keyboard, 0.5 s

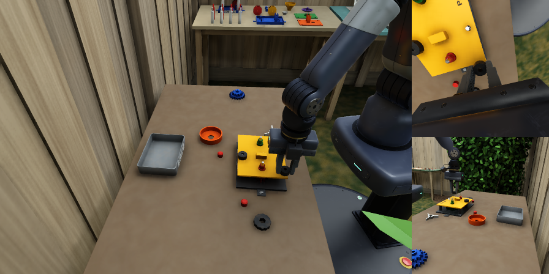R 205 536 505, 0 100 1, 99 0 -11, 25. Base. Camera 617, -1 64 77, 100 2 0

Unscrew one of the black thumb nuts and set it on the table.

> a7 f34 s59 e48 x25
